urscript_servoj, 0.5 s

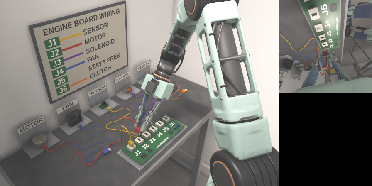R joints 44 34 -7 106 34 65 -149, 385 -215 98, 14 53 -84, -97 23 -2, 17. Torso joints 326. Camera 68 354 694, 41 -71 -57, -87 -49 -1
servoj([0.7617, 0.5970, -0.1189, 1.8543, 0.5941, 1.1321, -2.5977])
rq_move(224)
set_torso([0.326])

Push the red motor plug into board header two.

servoj([0.7906, 0.6862, -0.1045, 1.8122, 0.6096, 1.1419, -2.6248])
rq_move(255)
